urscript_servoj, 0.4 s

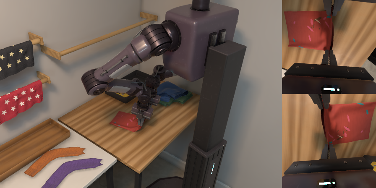R joints 14 15 -58 87 -52 -66 -10, 316 20 866, 7 8 -99, 88 47 10, 4. L joints 38 44 -100 109 -40 -52 70, 255 126 866, 13 -3 -99, -87 -47 -11, 3. Torso joints 943. Base. Camera -626 895 1822, 63 -55 -54, -64 -77 3
servoj([0.2383, 0.2649, -1.0134, 1.5145, -0.9048, -1.1557, -0.1708]) # right
rq_move(246) # right
servoj([0.6707, 0.7757, -1.7474, 1.8976, -0.6920, -0.9110, 1.2200]) # left
rq_move(248) # left
set_torso([0.943])
set_base([0.000, 0.000, 0.0000])

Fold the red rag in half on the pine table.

servoj([0.2753, 0.2440, -0.9434, 1.5991, -0.9704, -1.1960, -0.1549]) # right
rq_move(241) # right
servoj([0.7290, 0.8140, -1.6351, 1.9966, -0.9306, -0.9837, 1.3744]) # left
rq_move(241) # left
